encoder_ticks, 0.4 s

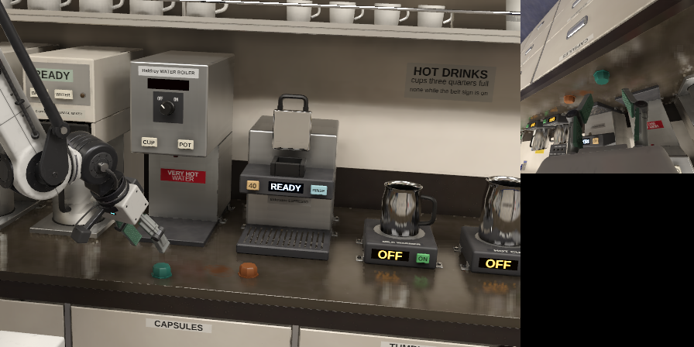R joints 35 3 153 10 52 -16, 429 -240 76, 58 -24 -78, 39 92 0, 56. Torso joints 336. Camera -783 -605 534, 96 12 -24, 14 -99 4
2448,2085,3791,2160,2641,1871,56,336

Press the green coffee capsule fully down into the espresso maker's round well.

2456,2189,3870,2170,2643,1854,56,336
